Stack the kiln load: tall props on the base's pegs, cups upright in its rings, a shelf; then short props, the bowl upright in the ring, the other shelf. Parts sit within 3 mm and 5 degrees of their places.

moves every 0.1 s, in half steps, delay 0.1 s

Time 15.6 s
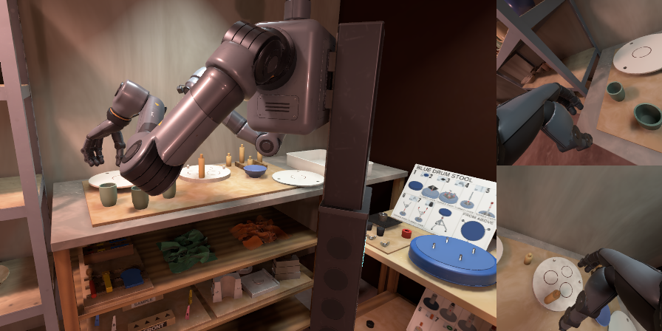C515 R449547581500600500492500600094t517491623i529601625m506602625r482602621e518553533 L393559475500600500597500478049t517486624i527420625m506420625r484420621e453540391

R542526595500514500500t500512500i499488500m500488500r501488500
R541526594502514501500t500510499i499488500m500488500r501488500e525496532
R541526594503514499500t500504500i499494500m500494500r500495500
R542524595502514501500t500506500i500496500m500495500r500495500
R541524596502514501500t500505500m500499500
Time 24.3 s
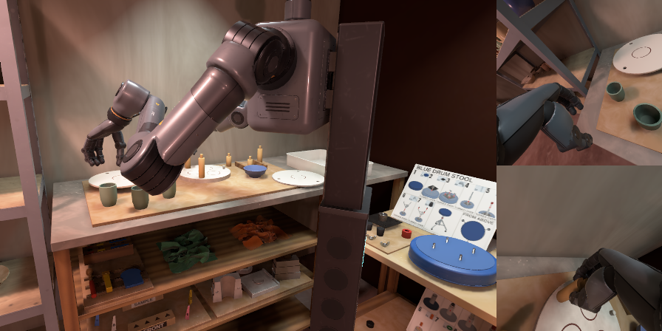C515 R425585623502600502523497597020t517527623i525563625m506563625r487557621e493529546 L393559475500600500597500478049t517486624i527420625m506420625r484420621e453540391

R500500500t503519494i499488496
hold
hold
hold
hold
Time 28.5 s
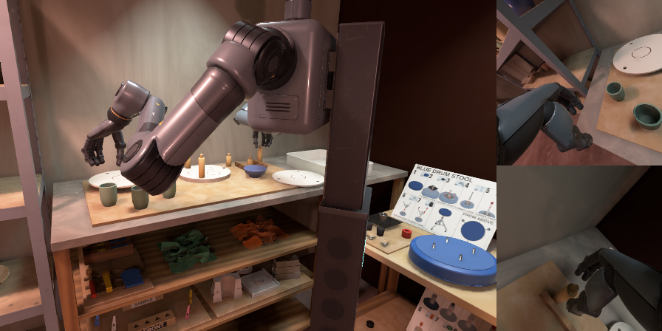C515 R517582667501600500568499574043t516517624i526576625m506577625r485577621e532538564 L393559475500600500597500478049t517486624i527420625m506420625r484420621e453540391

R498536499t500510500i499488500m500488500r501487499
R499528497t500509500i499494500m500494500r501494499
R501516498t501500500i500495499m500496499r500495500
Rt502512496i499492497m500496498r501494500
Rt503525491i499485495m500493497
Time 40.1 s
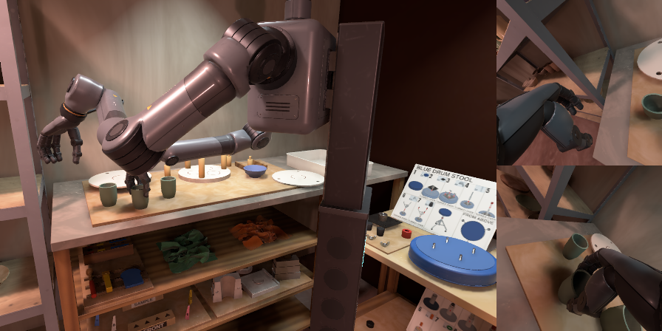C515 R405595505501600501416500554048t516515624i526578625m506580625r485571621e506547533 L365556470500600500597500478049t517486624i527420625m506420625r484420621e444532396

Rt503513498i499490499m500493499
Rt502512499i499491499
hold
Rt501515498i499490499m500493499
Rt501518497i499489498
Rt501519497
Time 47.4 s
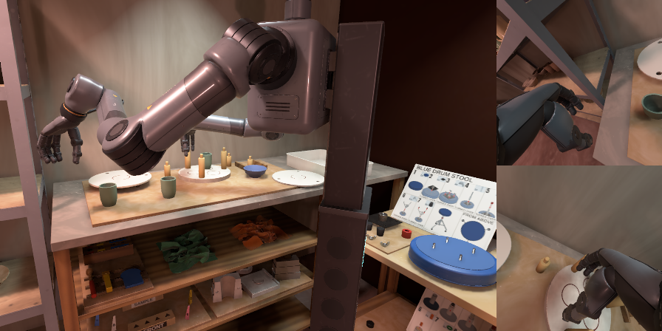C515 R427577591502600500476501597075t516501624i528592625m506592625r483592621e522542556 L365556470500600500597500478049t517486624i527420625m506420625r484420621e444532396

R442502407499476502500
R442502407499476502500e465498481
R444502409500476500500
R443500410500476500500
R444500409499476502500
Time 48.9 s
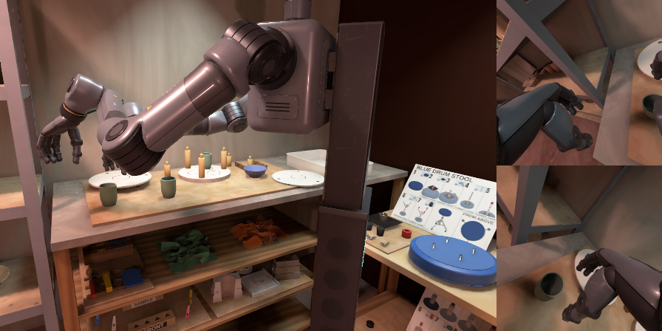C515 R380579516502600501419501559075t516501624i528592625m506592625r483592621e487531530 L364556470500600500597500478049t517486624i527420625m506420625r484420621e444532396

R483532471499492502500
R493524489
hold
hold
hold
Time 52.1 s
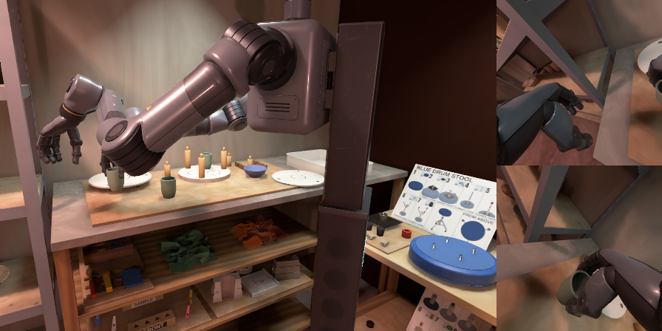C515 R381581520500600501411500545049t517512623i526577625m506578625r485570621e487530534 L364556470500600500597500478049t517486624i527420625m506420625r484420621e444532396

R557498590498472499500t501518498m500493499e570508588
R557500587500472500500t502520498i499490499m500492499e570498584
R557500587500472500500e568492576
R557500587499472497500m500492498e566486567
R558500588499472497500t502518498e565478562
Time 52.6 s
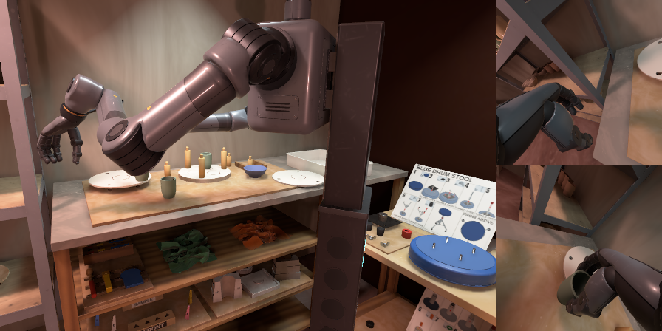C515 R398581546501600501402501518049t516513624i526577625m506579625r485570621e510531561 L365556470500600500597500478049t517486624i527420625m506420625r484420621e444532396

R557500587500472500500t502517498i499490499e564472556
R557500587500472500500t502516498i499491499
R558500585498472499500t501515498m500493498
R556500584498472499500
R557500587501472498500i499492498
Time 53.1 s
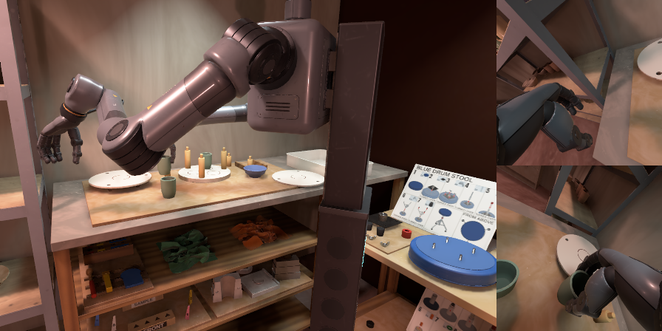C515 R413581567501600500400501493049t517512624i526577625m506578625r485570621e524524572 L365556470500600500597500478049t517486624i527420625m506420625r484420621e444532396

R555498589501472498500
R557500587498470499500t501516498
R556500584498470499500t502519498i499490499m500492499
R557500583500472500500t502520497
R550506576500476500500i499489499m500492498
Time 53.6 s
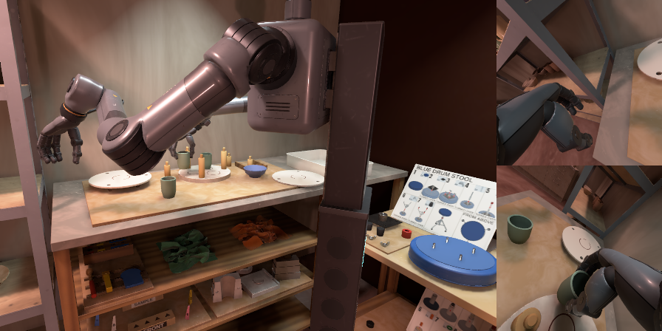C515 R428581592501600501406501467049t516513624i526577625m506578625r485570621e533515579 L365556470500600500597500478049t517486624i527420625m506420625r484420621e444532396

R541514563501478498500
R525526539501486498500t501518497i499490498
R511532516t501517498
R503522502501498498500t501516498i499491499
R500506500t502517498
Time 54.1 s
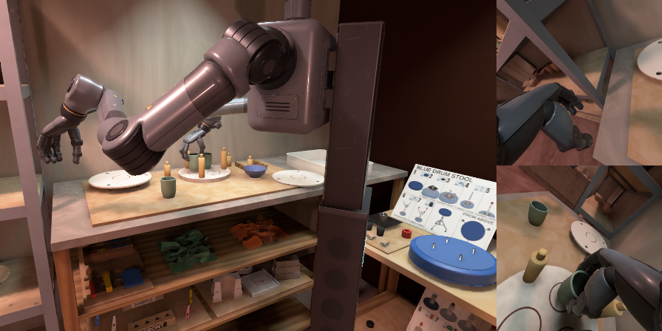C515 R436587603501600501411502455049t516512624i526577625m506578625r485570621e533516579 L364556470500600500597500478049t517486624i527420625m506420625r484420621e444532396

R498498499500500500500t502518498
hold
R501500498
R501502498t502516498m500493499
R503502499499500502500
R504502498
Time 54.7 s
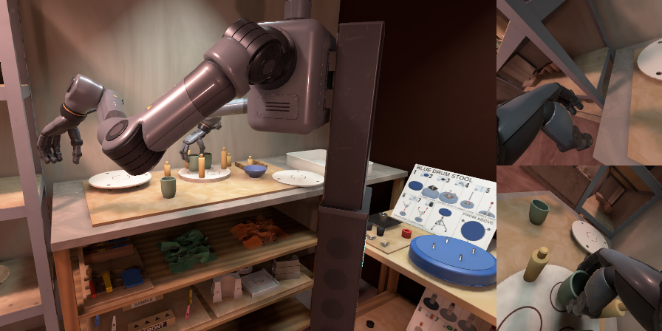C515 R436588603502600501411502455049t516513624i526577625m506578625r485570621e532516579 L364556470500600500597500478049t517486624i527420625m506420625r484420621e444532396

R504504498501500503500t501516498
R501506498
R501510498
R500510500
R500510500
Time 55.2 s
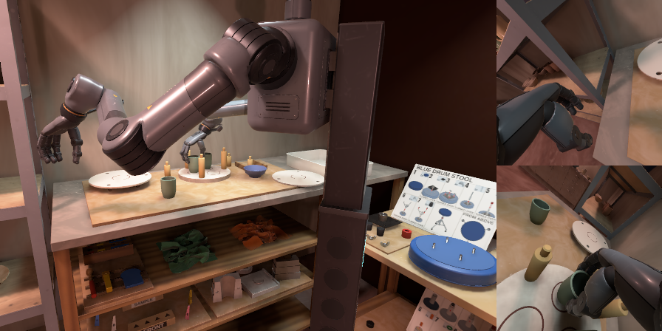C515 R437590603500600501411500455049t516513624i526577625m506579625r485570621e533517578 L365556470500600500597500478049t517486624i527420625m506420625r484420621e444532396

R500498500
hold
R502500501
hold
hold
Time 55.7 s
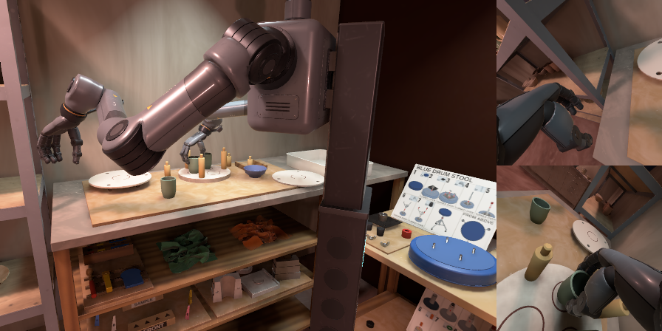C515 R437590603500600501411500455049t516512623i526577625m506578625r485570621e533517578 L364556470500600500597500478049t517486624i527420625m506420625r484420621e444532396

hold
Rt501513499i500493499m500494499
R500498500t500505500i500497500m500497500
Rt500499500i500501500m500501500
Rt500499500r500501500
Rt500499500i500502500m500502500r500503500
Rt500498500i500502500m500502500r500504500
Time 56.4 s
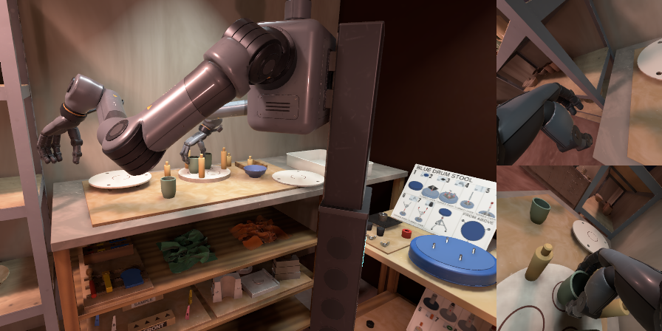C515 R437590603500600501411500455053t516510624i526579625m506580625r485571621e533517578 L365556470500600500597500478049t517486624i527420625m506420625r484420621e444532396

Rt500496500i500505500m500505500r499506500
R498494499t501492500i501510500m500509500r499513500
R499464497t501492500i501512500m500511500r498518500
R500430493500504500500
R496416472500514500500t500498500m500503499
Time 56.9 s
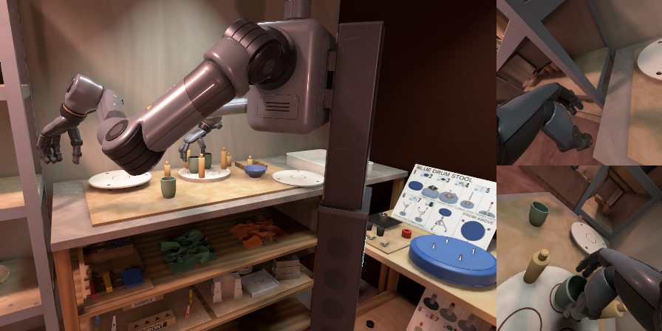C515 R437584603500600501411500455072t517502624i528591625m506591625r484588622e534516579 L364556470500600500597500478049t517486624i527420625m506420625r484420621e444532396

R492418448500522500500
R490444430498530499500
R486472421498536499500
R483490414500538500500
R483498414500536500500
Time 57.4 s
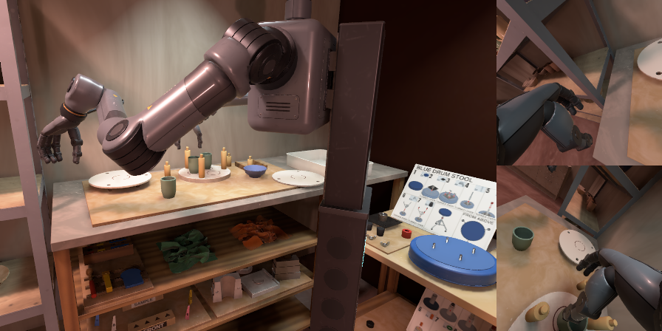C515 R433569583501600501401501483075t517501624i528593625m506592624r483592621e544509582 L365556470500600500597500478049t517486624i527420625m506420625r484420621e444532396

R483500414499536502500
R484498417499538502500
R484498417499538502500
R484498417499538502500
R484500417500538500500
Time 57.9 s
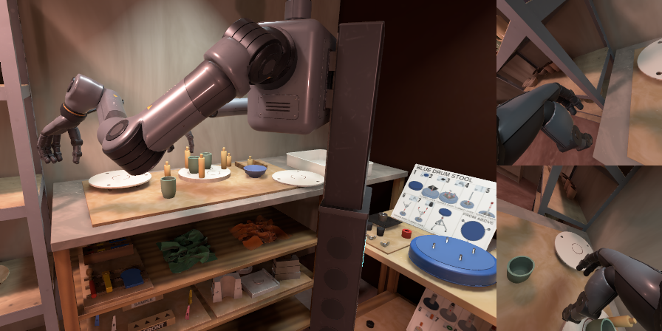C515 R429569560500600500402500518075t517501624i528593625m506592624r483592621e540521577 L365556470500600500597500478049t517486624i527420625m506420625r484420621e444532396

R482500416500538500500
R482504416500538500500
R484512417502536501500
R487536430500530500500
R490556444500524500500
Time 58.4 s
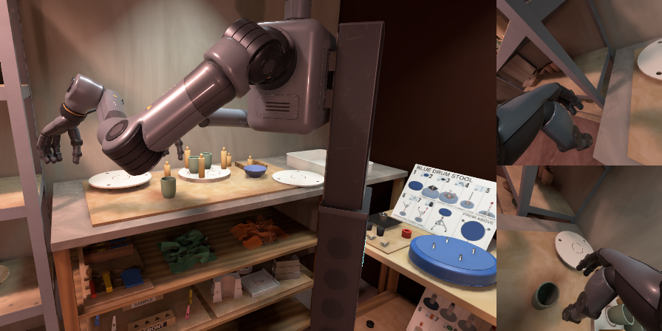C515 R424571539500600501412499547075t517501624i528593625m506592624r483592621e529533568 L364556470500600500597500478049t517486624i527420625m506420625r484420621e444532396

R494562468500514500500e483524471
R498556487
R501532498
R500510500500500500500
R500500500
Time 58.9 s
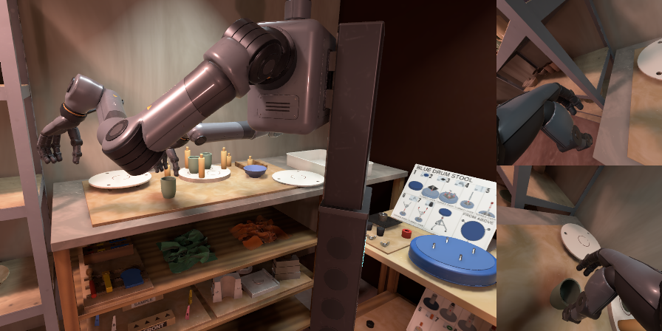C515 R423584534500600501416500555075t517501624i528593625m506592624r483592621e525539561 L365556470500600500597500478049t517486624i527420625m506420625r484420621e444532396

hold
R500504500t500502500i500499500m500497500r500498500
R498526499t500508500i499493500m500492500r501493500
R498548499t500511500i499490500m500488500r501489500
R500552500t500511500i499490500m500488500r501489500
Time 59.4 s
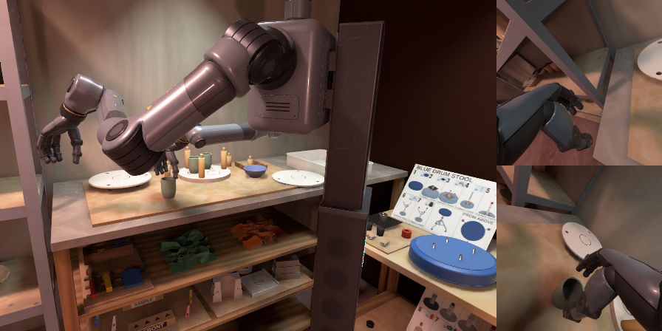C515 R423589533500600501416500555061t517508624i527586625m506584625r484586621e525540559 L365556470500600500597500478049t517486624i527420625m506420625r484420621e444532396

R500544500t500510500i499490500m500495500r500494500
R500526500t500497500i500496500r500495500
Rt500498500i500500499r500496500
Rt501513499i499493499m500495499r500495500
Rt502530495i499484497m500491498
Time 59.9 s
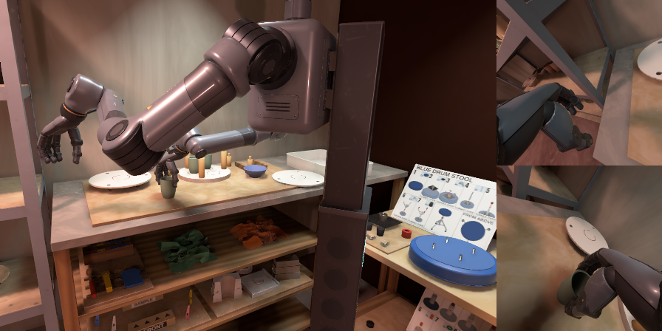C515 R423595533500600501416500555051t517511624i526579625m506579624r485576621e526542558 L365556470500600500597500478049t517486624i527420625m506420625r484420621e444532396

Rt503539490i498478496m500488498
Rt504536490m500488497
Rt504535491i498477495m500486497r500497500
Rt504530493i498480496m500486497
Rt504525495i499482497m500489498
Rt504520497i499486498m500491499
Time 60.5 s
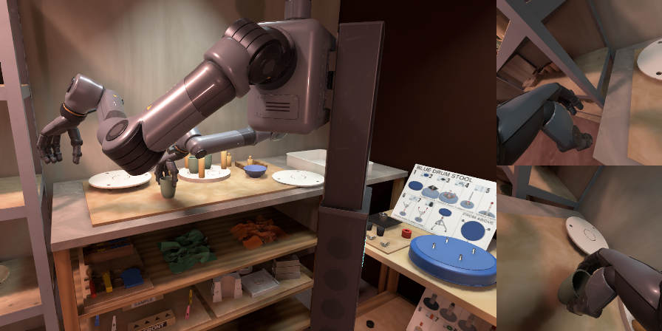C515 R423595533500600501416500555048t515514624i526579625m506579625r485572621e526542558 L365556470500600500597500478049t517486624i527420625m506420625r484420621e444532396

Rt503516498i499488499m500492499
Rt503513499i499490499m500493499
Rt502512499i499491499
hold
Rt501516498i499490499
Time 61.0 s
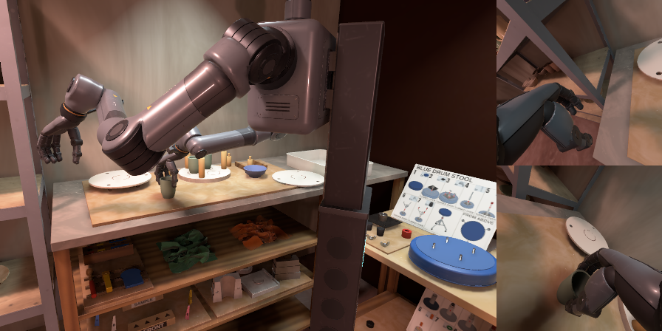C515 R423595533500600501416500555050t517512624i526578625m506578625r485572621e526542558 L365556470500600500597500478049t517486624i527420625m506420625r484420621e444532396

Rt501518497i499489498
R501494498t501519497m500493498
R503468499e497490512
R502436501t502520497i499488498e494482517
R500410500e489480517
R500396500t502521497e485478517
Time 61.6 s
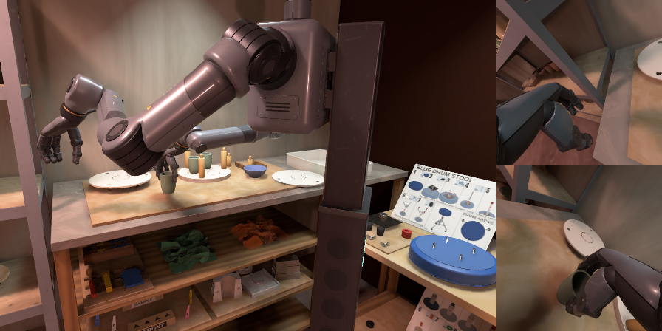C515 R423588533500600501417499555049t517513624i526578625m506578625r485572621e525540560 L364556470500600500597500478049t517486624i527420625m506420625r484420621e444532396

R502390501e482478517
R505392508500502500500e481476516
R513402525498510499500e488478516
R524414545499520497500e498480518
R534442566501528498500e516486519
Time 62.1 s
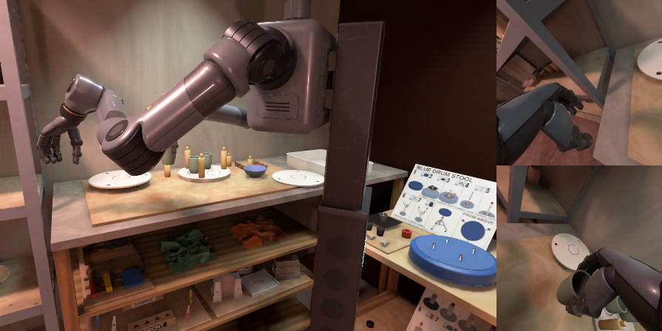C515 R424560536500600500418500558049t516513624i526578625m506578625r485572621e522534564 L364556470500600500597500478049t517486624i527420625m506420625r484420621e444532396

R540468579500534500500e531490519
R543488586500536500500
R543496586500536500500
R543500586501538498500
R543500586503538499500
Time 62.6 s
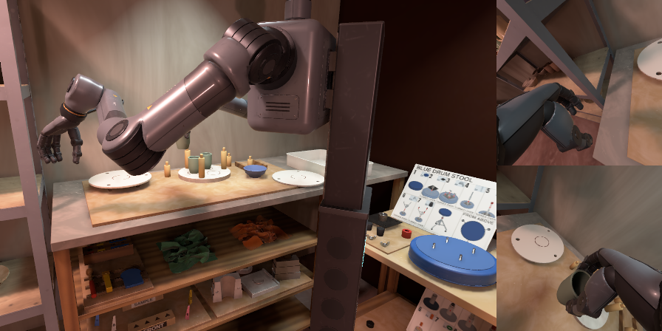C515 R436551559500600500443500582049t516513624i526578625m506578625r485572621e532532569 L365556470500600500597500478049t517486624i527420625m506420625r484420621e444532396

R541500585502536501500
R543500586500536500500e533490511
R543500586501538498500
R543500586501538498500
R541506585502536501500
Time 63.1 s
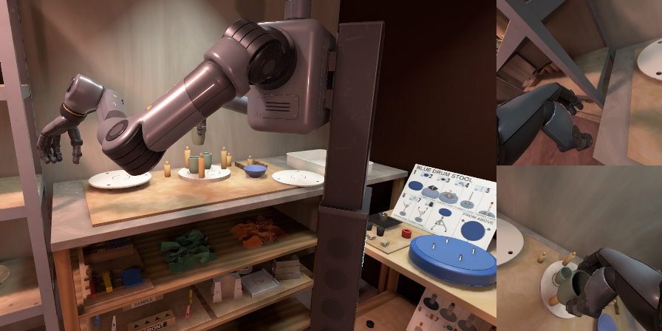C515 R447551580500600501472500596049t516513624i526578625m506578625r485572621e539530571 L365556470500600500597500478049t517486624i527420625m506420625r484420621e444532396

R541516582503534499500
R539540574501532498500e522500499
R532568562500528500500e522506495
R518588539502516501500e517516487
R507598516502506501500e511522483
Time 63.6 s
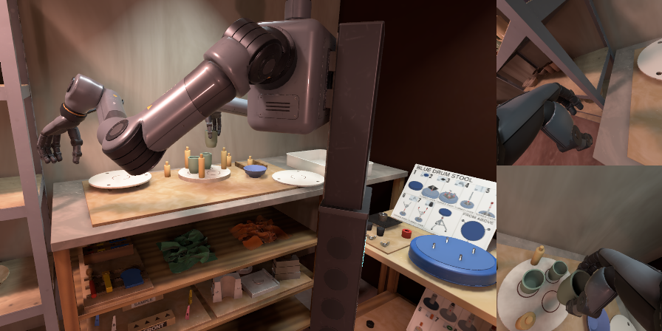C515 R458560602501600501503499600049t516513624i526578625m506578625r485572621e546531571 L365556470500600500597500478049t517486624i527420625m506420625r484420621e444532396

R502596501e506520483
R499586497500500500500e502518485
R499568497e498514487
R501550498
R500524500
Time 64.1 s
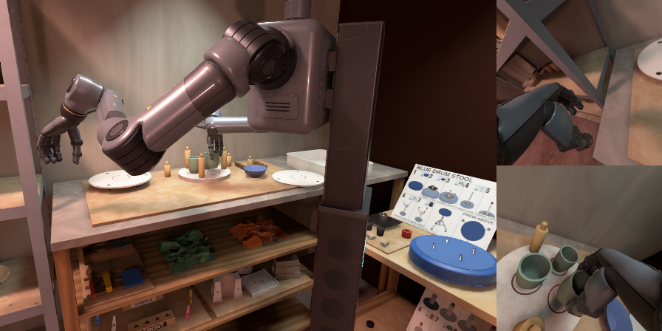C515 R459586604501600501505499600049t516513624i526578625m506578625r485572621e547536566 L364556470500600500597500478049t517486624i527420625m506420625r484420621e444532396

R500506500
hold
hold
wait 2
R501500498501500498500
R501502498
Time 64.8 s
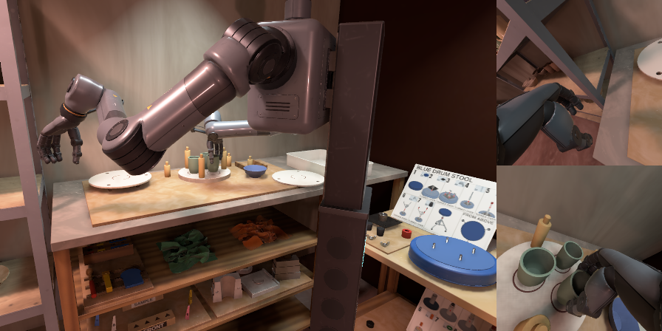C515 R459588604501600501505499600049t516513624i526578625m506578625r485572621e547537566 L365556470500600500597500478049t517486624i527420625m506420625r484420621e444532396

R501504498501500498500
R501508498
R500510500
R500510500
R500510500
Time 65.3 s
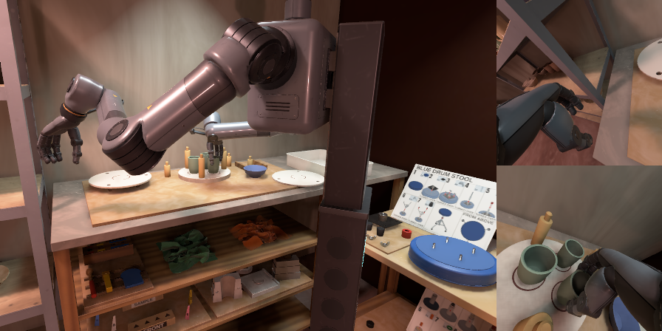C515 R459590604502600502505498600049t516513624i526578625m506578625r485572621e547537566 L365556470500600500597500478049t517486624i527420625m506420625r484420621e444532396

R501510498
R501498498
hold
hold
hold
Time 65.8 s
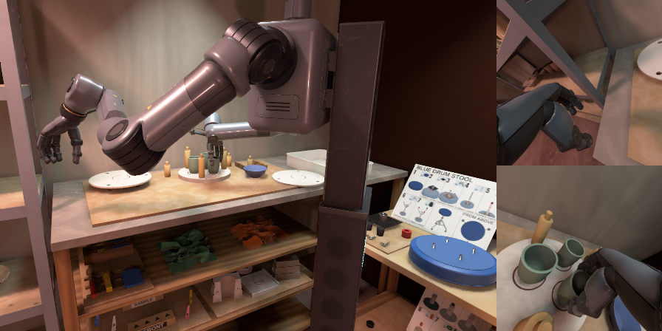C515 R459590604502600502505498600049t516513624i526578625m506578625r485572621e547537565 L365556470500600500597500478049t517486624i527420625m506420625r484420621e444532396

hold
hold
Rt502510499i500494499m500496499 L513500494499500490500t500495500i500505500m500506500r500505500
R500498500t500501500i500499500m500499500 L527500486496500481500
Rt500499500i500501500m500501500r500501500 L536500480494500472500t500495500i499506500m500506500r500505500
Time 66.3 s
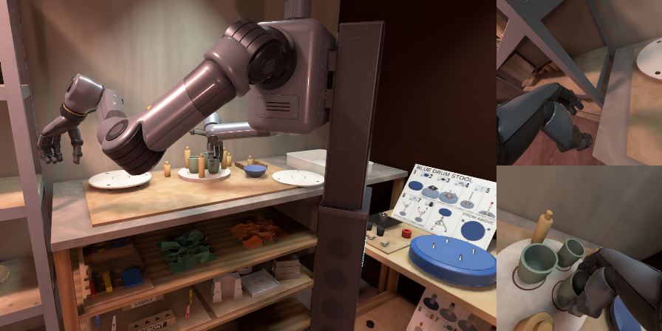C515 R459590604502600502505498600050t517512624i526579624m506578625r485572621e547537565 L367556469505600499597495478044t517484624i526423625m506424625r485422621e444532396

Rt500499500i500502500m500502500r500502500 L541500476491500469500t500496500i499506500m500504500r500505500
Rt500499500i500502500m500503500r500503500 L544500478492500467500t500496500
Rt500498500i500503500m500503500r500504500 L544500478492500467500t500498499r500503500
Rt500493500i501508500m500508500r499512500 L542498479491500469500t501490498i500506499m500504499
R500494500t500491500i501511500m500511500r499515500 L538498481493500470500t500499500i500501500m500501500
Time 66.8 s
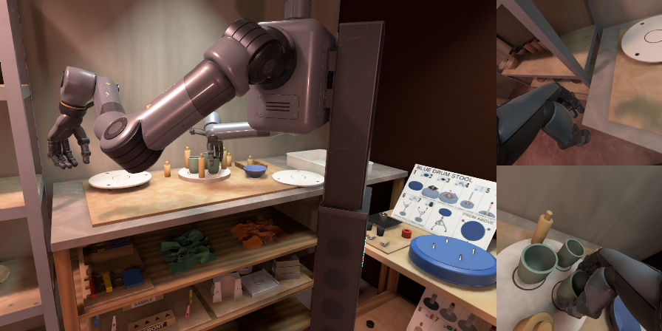C515 R459590604502600502505498600055t516510624i527581625m506582625r485575621e547537565 L378556463531595493593468479033t517479624i526430625m506429625r485428621e443531396

R500468496498502499500r499515499 L531500484494500475500i500498500e494492499
R499438490494504499500 L524500489496500483500e494490491
R497426475486506500500 L511500493498500492500m500499500e496492495
R498428458475508503500r500501500 L504500498
R496444450470510503500
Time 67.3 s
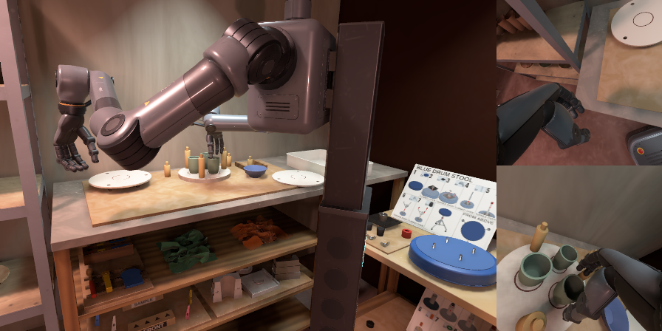C515 R459579601502600496508504600075t516501624i528592625m506592625r483593621e546536567 L386556460548587489585451481031t517477623i526429625m506430625r485429621e442529396

R495460447469512504500
R493468446468514506500 L500500500
R494472445469512504500e484506495
R496470446470512507500e493492507
R497470448470512507500e500488512
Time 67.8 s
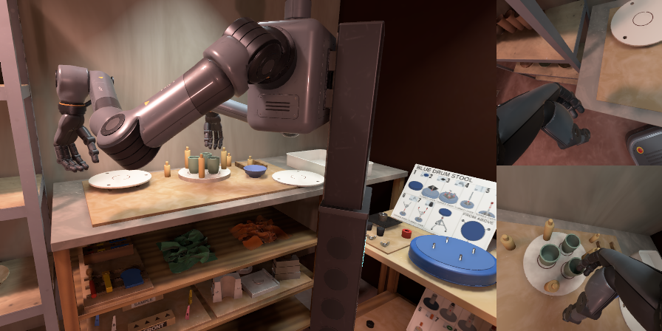C515 R457567585495595468518532593075t516501624i528592625m506592625r483593621e541539564 L386556460548587489585450481031t517477623i526429625m506429625r485429621e442529396

R497474451472512506500e502486513
R495476455474510507500e504488512
R497480463478508505500e507488511
R498486473483506504500e509488512
R498492485491504504500e507492507
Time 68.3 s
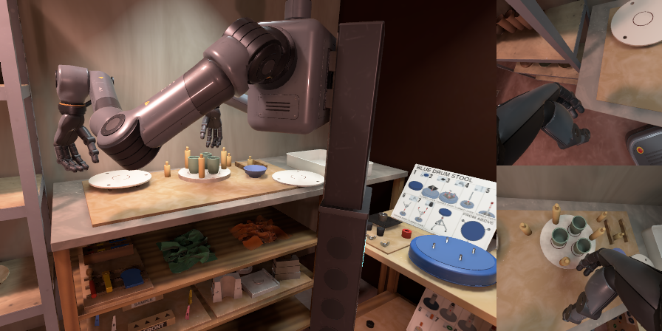C515 R455560571484583447525555580075t516501624i528592625m506592625r483593621e542536567 L386556460548587489585450481031t517477623i526429625m506429625r485429621e442529396

hold
hold
hold
B500500499
B500500496
B500500490
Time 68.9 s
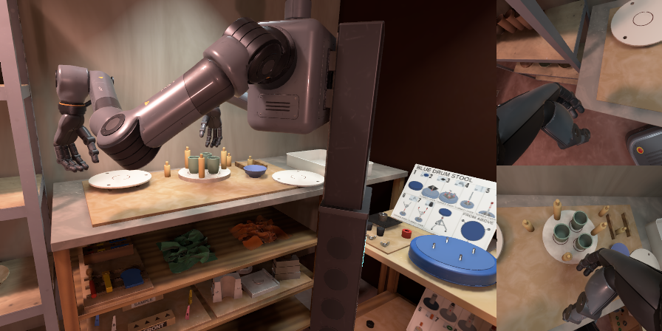C515 R455559569482581444525559577075t516501624i528592625m506592625r483593621e543535568 L386556460548587489585450481031t517477623i526429625m506429625r485429621e442529396

B500500484
B500500478
R503500502 L501500503 B500500474
B500500469
B500500465
